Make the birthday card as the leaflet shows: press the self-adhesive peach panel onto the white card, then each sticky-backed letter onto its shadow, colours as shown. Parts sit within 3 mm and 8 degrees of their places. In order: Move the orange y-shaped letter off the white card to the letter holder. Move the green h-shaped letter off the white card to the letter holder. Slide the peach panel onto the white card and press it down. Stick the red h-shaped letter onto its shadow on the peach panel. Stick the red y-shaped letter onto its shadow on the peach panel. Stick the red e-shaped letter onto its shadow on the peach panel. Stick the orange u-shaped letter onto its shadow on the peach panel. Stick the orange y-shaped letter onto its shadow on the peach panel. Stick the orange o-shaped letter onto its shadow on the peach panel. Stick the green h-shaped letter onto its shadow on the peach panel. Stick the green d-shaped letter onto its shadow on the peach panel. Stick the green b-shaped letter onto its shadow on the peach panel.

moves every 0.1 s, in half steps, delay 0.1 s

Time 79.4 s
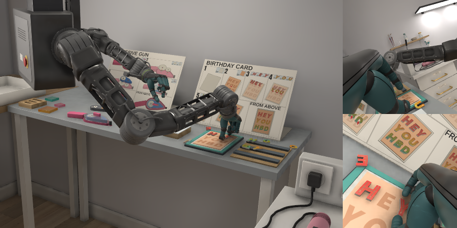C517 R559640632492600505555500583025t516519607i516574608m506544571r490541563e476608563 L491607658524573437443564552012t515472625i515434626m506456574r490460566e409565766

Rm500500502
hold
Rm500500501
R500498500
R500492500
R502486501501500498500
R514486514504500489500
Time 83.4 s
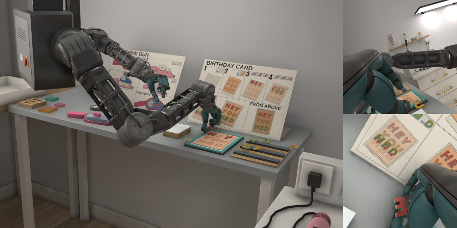C517 R544641656498600501555500584030t516516607i516578607m506544574r490540566e473613571 L491607658524573437443564552012t515472625i515434626m506456574r490460566e409565766

Rt501503499i501495500
Rt501504499
R500502500t501506499i501495500
Rt500504500i500495500
Ri500495500
Rt500499500i500499500
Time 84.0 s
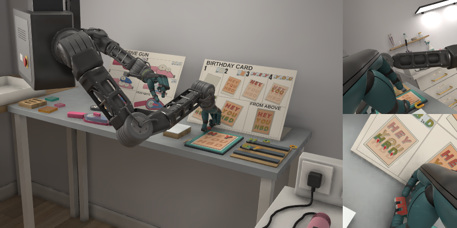C517 R544641656498600501555500584022t517521606i517572608m506544574r490540566e473613571 L491607658524573437443564552012t515472625i515434626m506456574r490460566e409565766

Rt500502500i500498499m500500498r500501498
Rt500502499m500500497r500500497
Rt500505499i500496499m500500497r500500497
Rm500500497r500500497
Ri501495499m500500497
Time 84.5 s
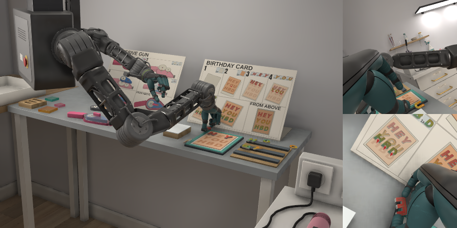C517 R544641656498600501555500584021t517521606i517571607m506544571r490540562e473613571 L491607658524573437443564552012t515472625i515434626m506456574r490460566e409565766

Rt500504499m500500497r500501498
Rt500505499i501494498m500500497r500501498
Ri501493498m500500497r500501497
Rt500506499i501492498m500500497
R500496500
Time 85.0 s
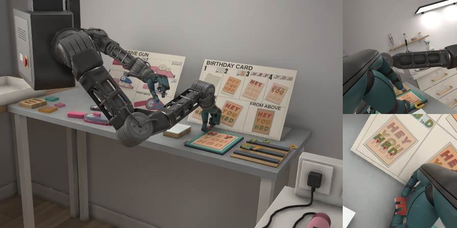C517 R544641656498600501555500584021t517521606i517571608m506544566r490542558e473613571 L492607658524573437443564552012t515472625i515434626m506456574r490460566e409565766

R500490500i501493498m500501498r500501498
R501482498500492500500t500505498m500501498
R502478494500482500500t500503499i500496499m500501499
R505480491500470500500i500497499m500500501r500500501
R507486488500460500500m500499502r500499502
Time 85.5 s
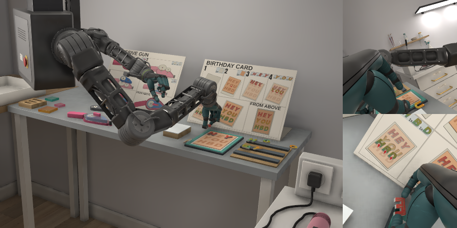C517 R544637655498600501547500588021t517521607i517570608m506545563r490543556e474612571 L491607658524573437443564552012t515472625i515434626m506456574r490460566e409565766

R507492488500454500500m500499503r500499502
R505494487500452500500i501496498
R508496486500452500500t500504498i501495498m500501500
R508498486500452500500t500505498m500501498r500501499
R507498488500452500500i501494498r500501498
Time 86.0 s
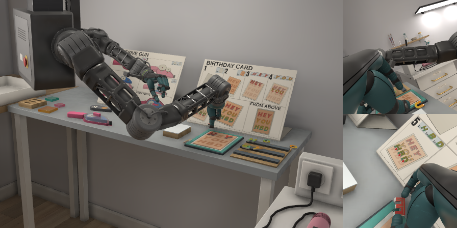C517 R546635652498600501505499600021t517522607i517571608m506545566r490542558e481606571 L491607658524573437443564552012t515472625i515434626m506456574r490460566e409565766

R505498487500452500500t500506498m500500498
R505500487500452500500i501493497
R505500487499450502500
R508500486499450502500t499506498
R508500486498452499500
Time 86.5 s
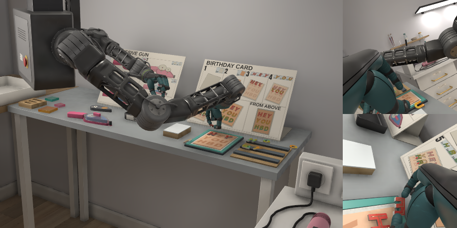C517 R547635648498600501460498592021t517522607i517571608m506545563r490543556e488600577 L491607658524573437443564552012t515472625i515434626m506456574r490460566e409565766

R505500487498452499500
R505500487500452500500t499505498i501494498m500500499r500501499
R505500487500452500500t499504498i501495498
R506502485500452500500t499502499i501497499m500500501r500500501
R506502485500452500500m500500502r500499502
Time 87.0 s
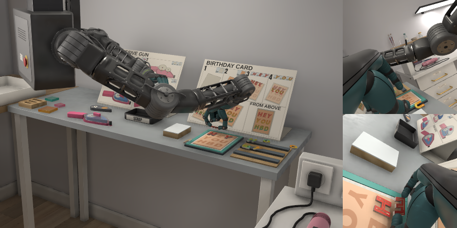C517 R549635645498600501424498565021t517522607i517571608m506545563r490544556e494592587 L491607658524573437443564552012t515472625i515434626m506456574r490460566e409565766

R505502487498452499500m500500503r500499502
R507502488498450499500r500499502
R507502488500450500500i500496498e516460536
R505504487500452500500e514456525
R506504485499452497500t499503499i500495498e515454521
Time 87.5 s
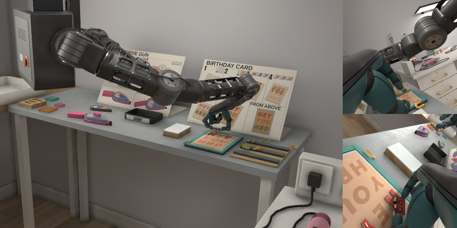C517 R550635641498600501403497525021t517522607i517571608m506545566r490542559e499583597 L492607658524573437443564552012t515472625i515434626m506456574r490460566e409565766

R506504485501452498500t499502499i501496499e515456523
R506504485500452500500m500499501e509464527
R506504485500452500500e505474526
R505504487500456500500e502482518
R504506491500466500500e500492511
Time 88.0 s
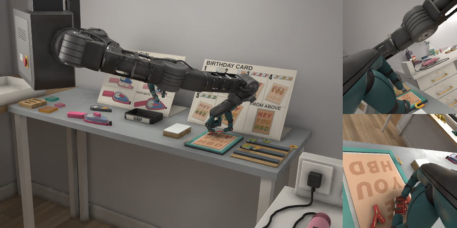C517 R552636638498600501402499481020t517522607i517571608m506544567r490542559e501573603 L491607658524573437443564552012t515472625i515434626m506456574r490460566e409565766

R503506493498478499500e500498506
R501504496498488499500e499500502
R501502498
hold
hold
R500502500500492500500
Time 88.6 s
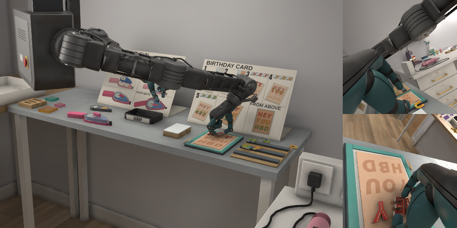C517 R552637636499600501406499467020t517522607i517571608m506544567r490542559e502572605 L491607658524573437443564552012t515472625i515434626m506456574r490460566e409565766

R500504500500484500500
R500504500500480500500
R500504500500482500500
R500506500500488500500
R500508500
